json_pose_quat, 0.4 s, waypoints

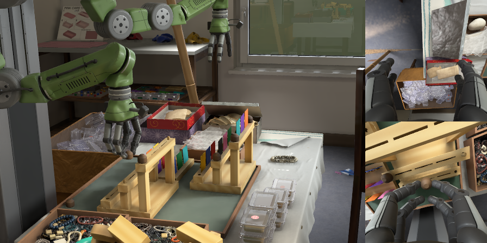R 332 -96 150, 0 0 -100, -22 -97 0, 19, tips 18 -17 147, 18 19 147, -18 10 144, -18 -11 144. L 383 668 294, 0 0 -100, 0 -100 0, 126, tips 18 74 147, 18 -74 147, -18 -74 147, -18 74 147. Base. Camera 980 -1340 621, -34 90 -27, 94 35 -3
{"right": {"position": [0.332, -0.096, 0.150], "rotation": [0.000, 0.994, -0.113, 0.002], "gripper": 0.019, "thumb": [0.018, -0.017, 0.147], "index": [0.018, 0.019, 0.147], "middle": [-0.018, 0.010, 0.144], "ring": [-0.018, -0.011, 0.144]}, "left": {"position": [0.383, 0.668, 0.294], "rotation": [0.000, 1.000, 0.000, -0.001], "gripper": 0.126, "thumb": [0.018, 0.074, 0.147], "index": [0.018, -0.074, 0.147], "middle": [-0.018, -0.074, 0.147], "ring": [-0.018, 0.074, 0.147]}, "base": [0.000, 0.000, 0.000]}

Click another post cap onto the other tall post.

{"right": {"position": [0.391, -0.026, 0.200], "rotation": [0.001, 0.993, -0.117, 0.000], "gripper": 0.005, "thumb": [0.018, -0.012, 0.145], "index": [0.018, 0.012, 0.145], "middle": [-0.018, 0.013, 0.145], "ring": [-0.018, -0.013, 0.145]}, "left": {"position": [0.383, 0.667, 0.294], "rotation": [0.000, 1.000, 0.000, 0.000]}}
